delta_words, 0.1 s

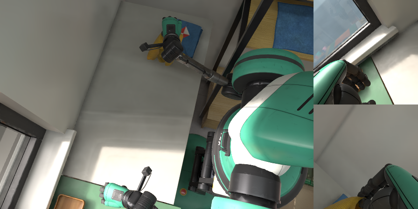R 41 914 652, 1 89 45, 0 -45 89, 0, tips 13 37 124, 21 49 125, 4 51 127, -12 47 122, -27 49 109. L -158 1038 17, -13 99 3, 96 13 -25, 28, tips 15 -25 124, 21 -68 126, 4 -68 125, -12 -69 122, -27 -70 110. Base. Camera 1199, 0 94 33, 100 0 0

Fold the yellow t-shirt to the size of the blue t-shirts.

R left 19 down 1 near 29 ccw 5t509545472i496473485m501484490r500500500l500501500 L down 1 close 1t501500500i500500500m500500500r500500500l500500500 B500500500
